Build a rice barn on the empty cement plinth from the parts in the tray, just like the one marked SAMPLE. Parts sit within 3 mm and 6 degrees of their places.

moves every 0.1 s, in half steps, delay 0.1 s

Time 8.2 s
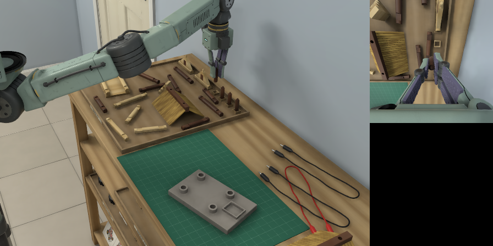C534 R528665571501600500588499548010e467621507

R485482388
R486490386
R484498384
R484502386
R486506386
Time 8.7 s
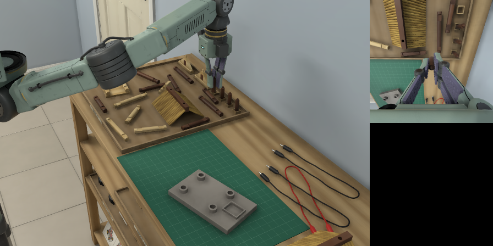C534 R524660542501600500588499548010e459616481

R485508388
R486510386
R486510386
R486510386
R486512386
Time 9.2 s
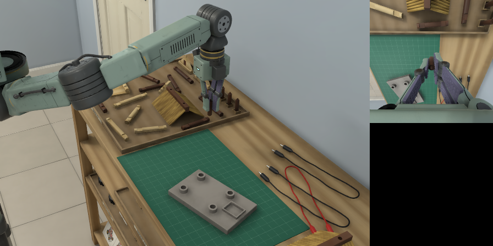C534 R520661512501600500588499548010e448617460

R486512386
R485512388
R485514390
R487518402
R489526417e467510471
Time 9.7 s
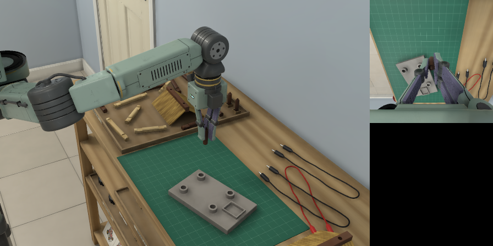C534 R516665482500600500588499548010e436620445

R493530437
R496526467
R498522487
R499514497
hold
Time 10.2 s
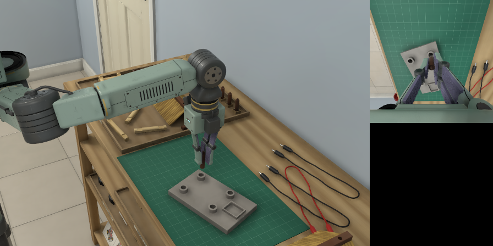C534 R515671468500600500588500548010e430623439

hold
hold
R499516502
R497530501
R498530499
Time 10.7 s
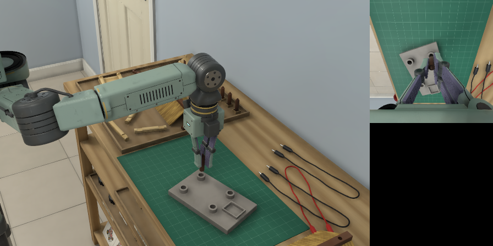C534 R514674468500600500588500548010e430624439

R500518500
R500516500
R500518500
R500516500
R500508500
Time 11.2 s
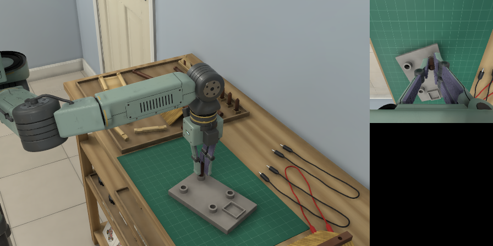C534 R514680468500600500588500548010e430627438

hold
R500504500
hold
hold
R500504500500500500520
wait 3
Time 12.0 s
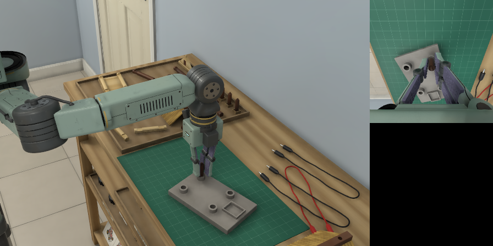C534 R514681468500600500588500548017e430628437

hold
hold
R500492500
R500480500
R502464501
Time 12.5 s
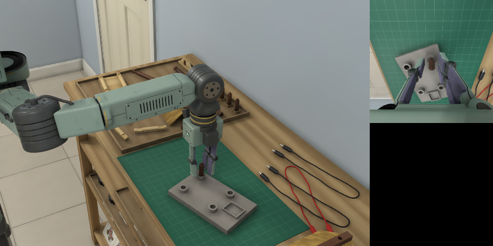C534 R514679468500600500588500548030e429627437

R501448503
R505446516
R513454538
R522470564
R530478583
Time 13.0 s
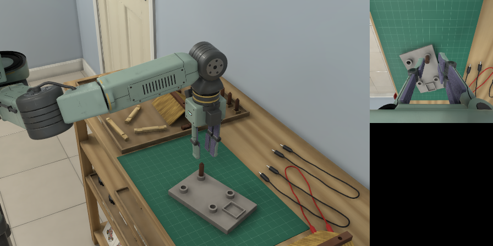C534 R516667473500600500588500548030e432622441

R536486598
R537492600
R536496599
R536496599
R537496600
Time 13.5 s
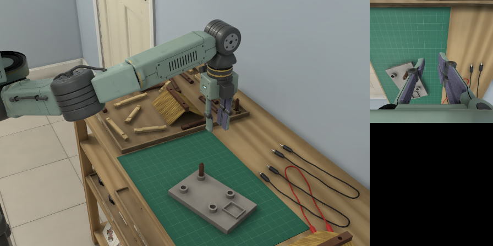C534 R525664499500600500588500548030e446620455

R537496600
R536496599
R536496599
R537498600
R537500600
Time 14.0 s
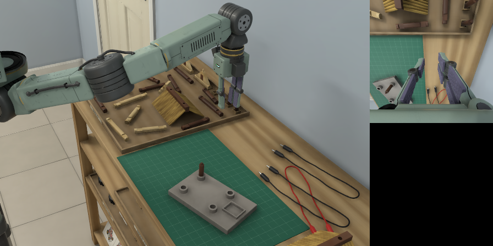C534 R535663526500600500588500548030e459620476

R536502598
R534506593
R529512581
R524520562
R517522539
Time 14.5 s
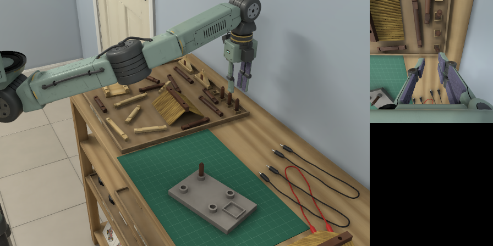C534 R544665550499600500588501548030e468624503

R507522517
R503516503
hold
hold
hold
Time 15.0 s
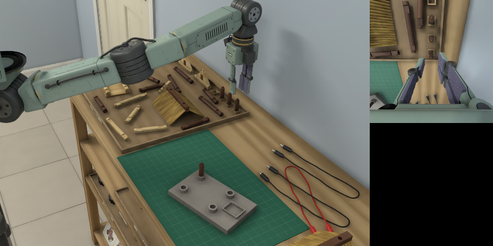C534 R545669553500600500588500548030e469627509

R500516500
R500534500
R500550500
R500556500
R500546500
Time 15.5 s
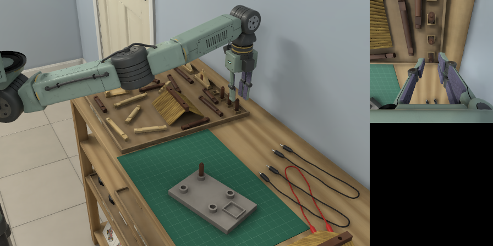C534 R545677553500600500588500548030e470629506

R500530500
R500516500
R500508500
hold
hold
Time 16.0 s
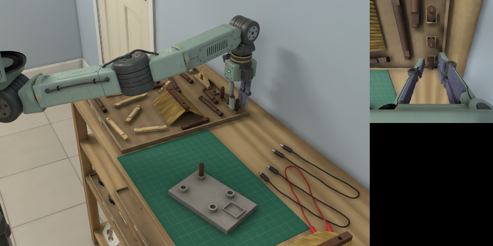C534 R545683553500600500588500548030e470633504

R500500500500500500470
hold
hold
hold
hold
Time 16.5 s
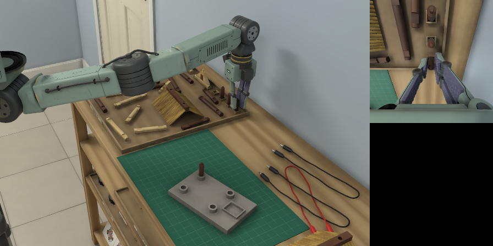C534 R545683553500600500588500548012e470633504

hold
hold
hold
hold
hold
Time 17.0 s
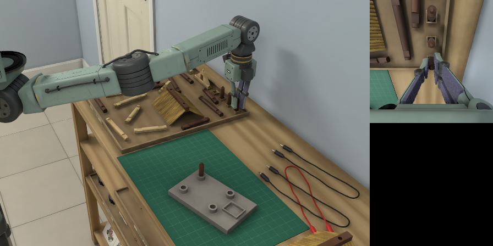C534 R545683553500600500588500548010e470633504

R500488500
R501474496
R498464479
R493462456
R490468426
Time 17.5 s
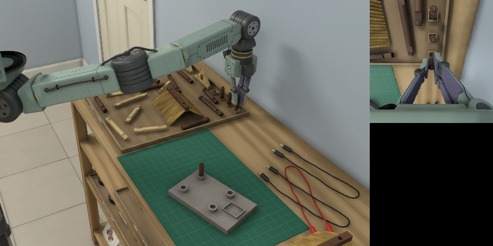C534 R545677550501600500588500548010e470631503

R486476405
R487484395
R487488395
R486492393
R484492392e466486428
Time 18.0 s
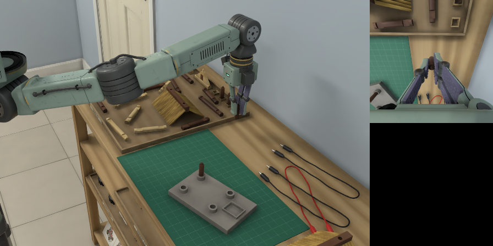C534 R542672525501600500588499548010e464626483

R485492395
R486492393
R485494395
R485494395
R486494393
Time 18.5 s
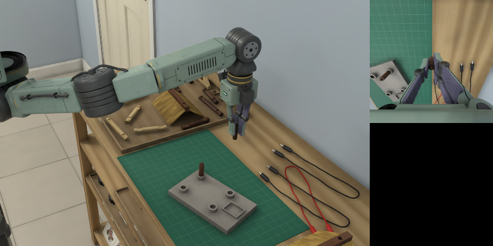C534 R538670496501600500588499548010e455624465

R486494393
R486494393
R486496393
R486500399
R488506406
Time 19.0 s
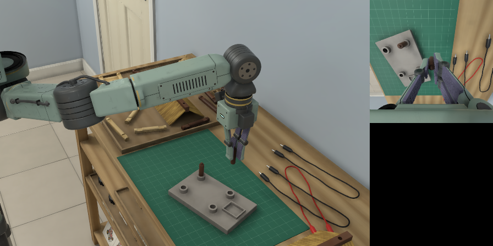C534 R534669468500600500588499548010e447624454

R491514422
R493520441
R496522467
R498520487
hold
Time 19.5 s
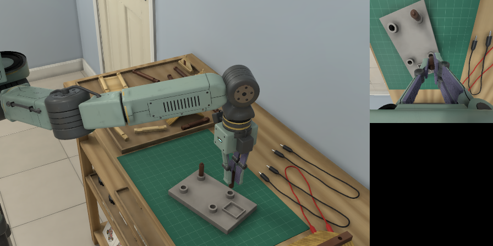C534 R532673452500600500588500548010e443627448

hold
hold
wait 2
R500510500
R498518499
R498518499
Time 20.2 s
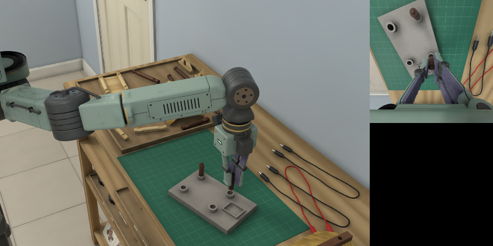C534 R532674452500600500588500548010e443628448

R500514500
R500516500
R500518500
R500514500
R499508502
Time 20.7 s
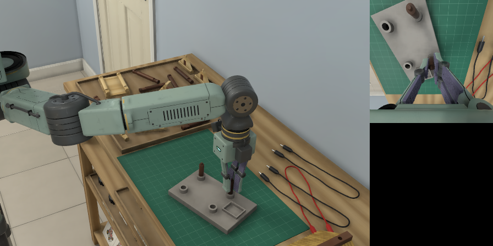C534 R532679452500600500588500548010e442630446

R500504500
hold
hold
R502502501500500500520
hold
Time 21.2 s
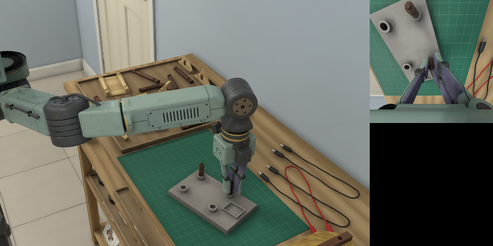C534 R532680452500600500588500548010e442630446

hold
hold
hold
hold
R500492500
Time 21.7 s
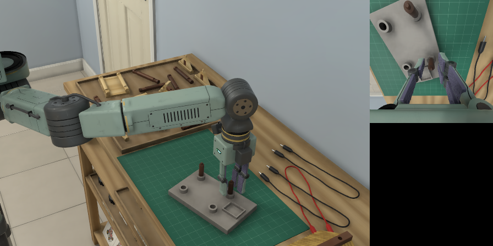C534 R532680452500600500588500548030e442631446

R500480500
R499462502
R498446506
R501442523
R503454549
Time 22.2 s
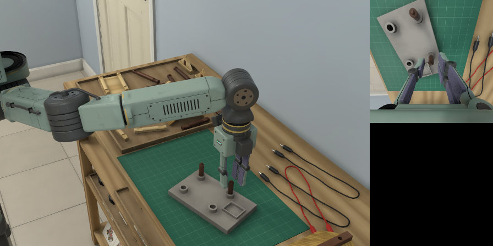C534 R532673452501600500588500548030e443627448

R507470578
R508482599
R509488612
R509494612
R509496612
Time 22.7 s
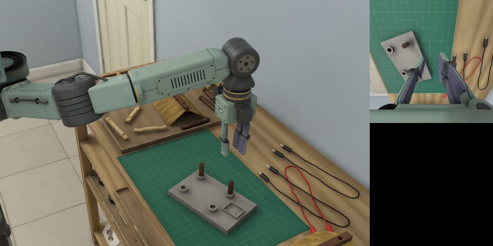C534 R533665474501600500588500548030e447622455

R509498612
R509498612
R508498614
R508496614
R509496612
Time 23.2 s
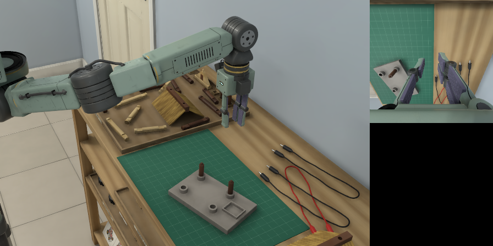C534 R536664504500600500588500548030e455621467

R508498614
R508498614
R510498614
R510498614
R509502612
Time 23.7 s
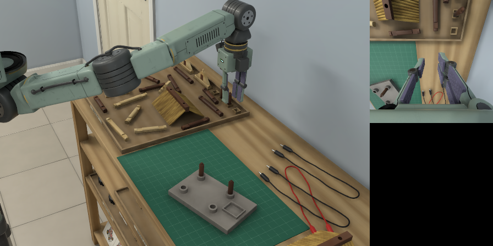C534 R538663534500600500588500548030e464621486

R508504607
R508512595
R505520575
R504522547
R503522524
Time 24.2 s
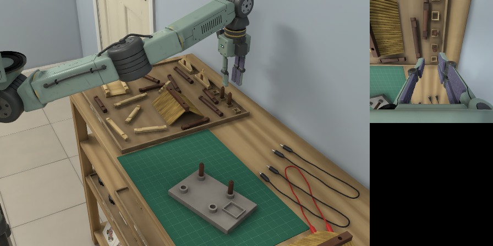C534 R540666560500600500588500548030e468624509

R502518507
hold
hold
hold
hold
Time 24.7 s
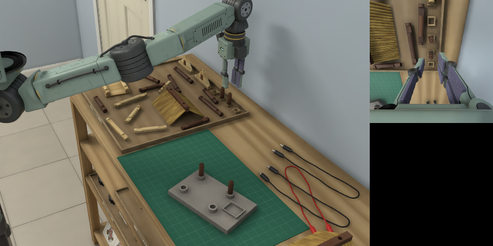C534 R540669563500600500588500548030e469626511

R500516500
R500534500
R500552500
R500556500e507516485
R500546500
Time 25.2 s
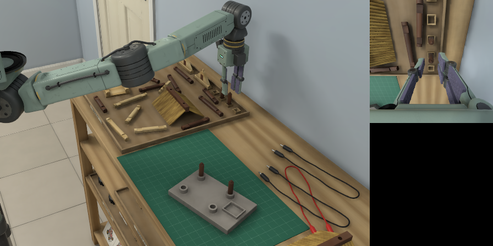C534 R540677563500600500588500548030e469629508

R500530500
R500516500
R500508500
hold
R500500500
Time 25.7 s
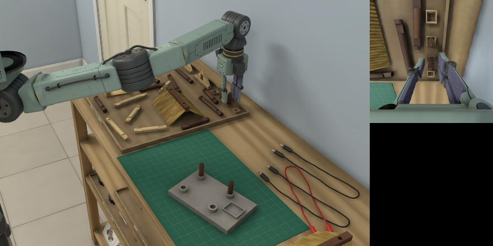C534 R540683563500600500588500548030e470631506

R500500500500500500470
hold
hold
hold
hold
hold
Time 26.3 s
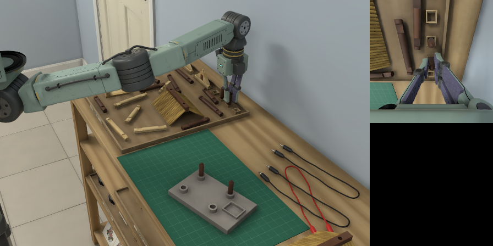C534 R540683563500600500588500548011e470631506

hold
hold
hold
hold
R500488500
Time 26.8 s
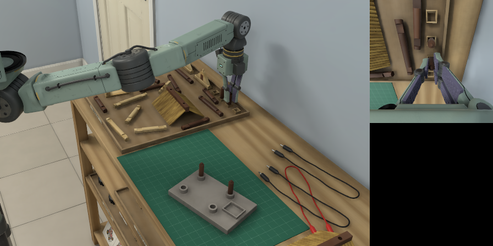C534 R540683563500600500588500548010e470631506

R499474497
R497458482
R495450463
R490452434
R487464410
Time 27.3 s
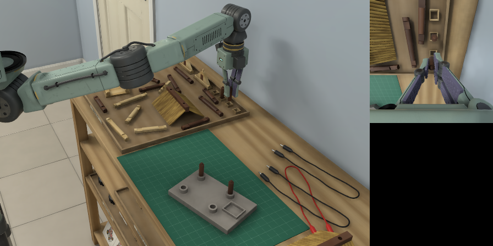C534 R539675559501600500588499548010e469627504

R485476396
R482486391
R481492393
R484494392
R482496391
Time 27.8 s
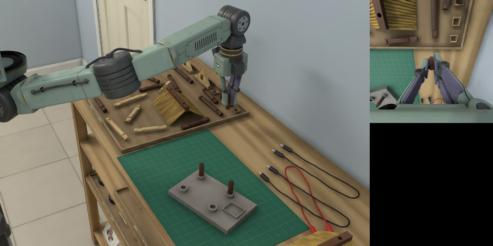C534 R535669533501600500588499548010e462622481

R483500394
R482500391
R484500392
R482500391
R482500391
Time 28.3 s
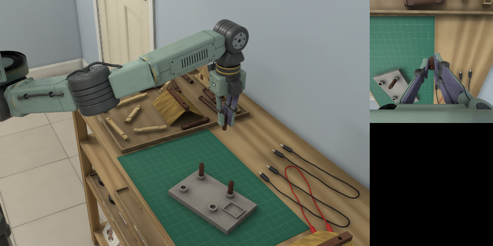C534 R531668504501600500588499548010e452622462

R482498391
R483498394
R483498394
R483500394
R483500390
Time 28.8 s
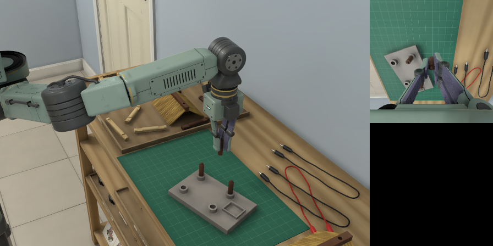C534 R526668476501600500588499548010e441623448

R484502392
R484506398
R484510405
R489516423
R491522443
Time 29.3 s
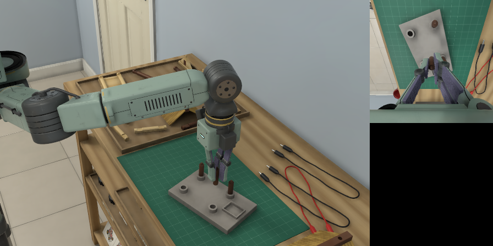C534 R522669448500600500588499548010e433625441

R495524469
R497520489
R501512498
hold
hold
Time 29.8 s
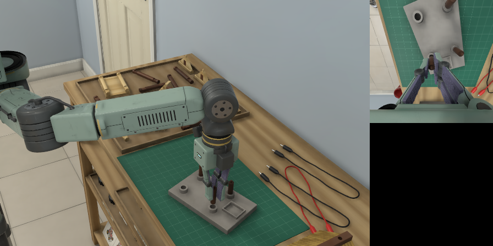C534 R520674440500600500588500548010e431628438

hold
R500506500
R498514499
R498518499
R500516500
R500516500e498500499
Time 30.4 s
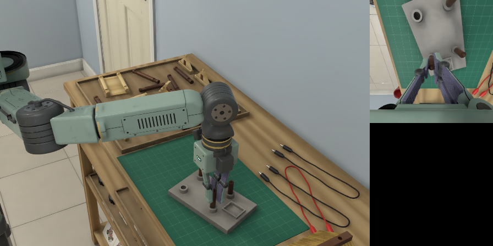C534 R520676440500600500588500548010e431629438

R500518500
R500514500
R500508500
R500504500
hold
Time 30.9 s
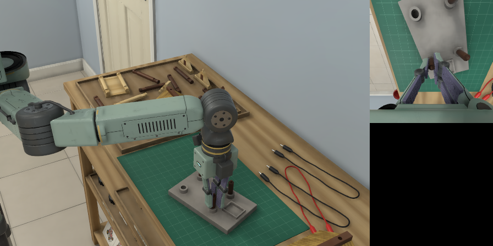C534 R520680440501600500588500548010e431630437

hold
R500502500500500500520
hold
hold
hold
hold
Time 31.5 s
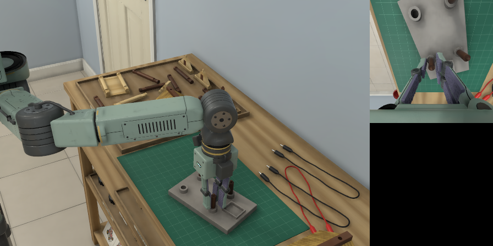C534 R520680440501600500588500548024e430630437

hold
R500492500
R500480500
R499462502
R500444506500502500500
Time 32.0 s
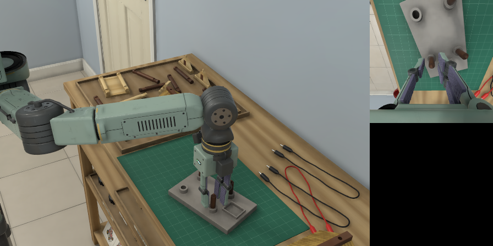C534 R520677440500600500588500548030e431629438

R503442522500506500500
R506456548500514500500
R507470576500524500500
R511480598500534500500
R512488607500538500500
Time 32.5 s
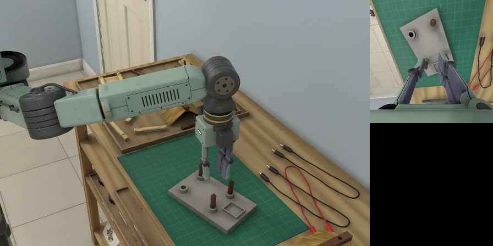C534 R522666452501600500593499536030e433622442

R512494609502538501500
R512496613502538501500
R513498611500538500500
R512498613500538500500
R511498611502538501500
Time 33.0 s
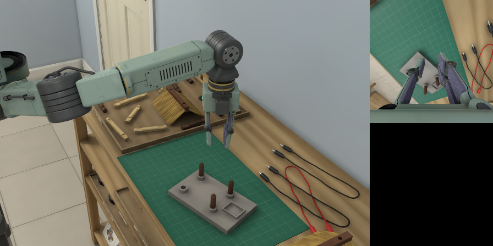C534 R525664482500600499600500501030e440618450

R512496613502538501500e542504545
R512498613500538500500e545506550
R513498611500538500500e543502556
R513498611501538498500e536494560
R512498609501538498500
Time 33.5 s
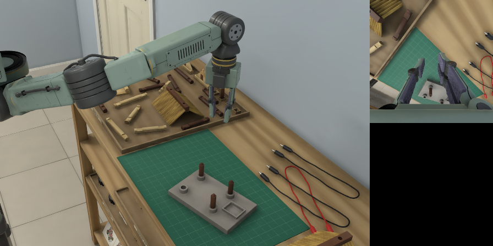C534 R528664511500600499594500466030e451617464

R512496609500538500500
R513498611502538501500
R513498611501536498500
R512498613501538498500
R512498613501538498500
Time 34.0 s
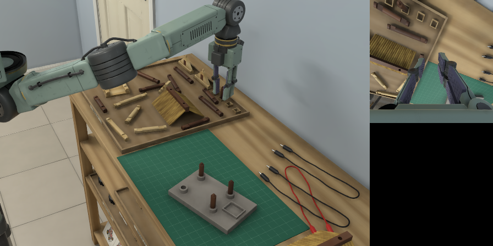C534 R531663541500600499577500436030e461616484

R512502609501536498500
R511506604501534498500
R510512593501532498500
R509520572501526498500
R506524546501518498500
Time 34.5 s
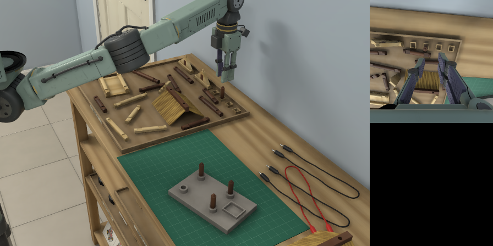C534 R534665568500600500553500415030e466619509

R503524522
R502516507
R500506500502500501500
hold
R500500500500500500500
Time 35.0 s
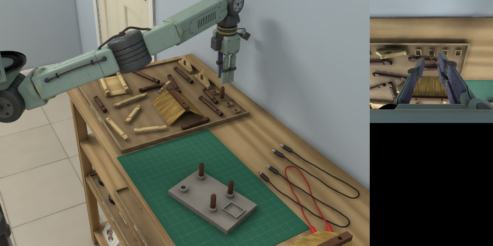C534 R535669573500600500548500412030e467622515

hold
R500508500
R501524498
R501542498
R501554498
